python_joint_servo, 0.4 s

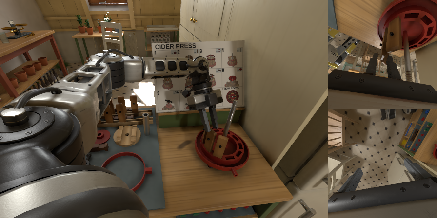R joints -16 133 37 102 -47 94 -146, 369 -283 428, 0 0 -100, 0 100 0, 110. L joints 79 58 -87 76 -59 81 90, 471 279 165, -13 -56 -82, 97 -23 0, 24. Torso joints 431. Base. Head 52 37. Camera 94 68 539, 50 63 -60, 78 -62 0
right.servo_j([-0.277, 2.323, 0.651, 1.783, -0.812, 1.636, -2.548])
right.gripper.move(0.110)
left.servo_j([1.380, 1.017, -1.513, 1.328, -1.023, 1.420, 1.564])
left.gripper.move(0.024)
torso.move(0.431)
base.move(0.000, 0.000, 0.000)
head.move(0.900, 0.640)

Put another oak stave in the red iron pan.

left.servo_j([1.416, 1.292, -1.483, 1.490, -1.039, 1.391, 1.721])
left.gripper.move(0.034)
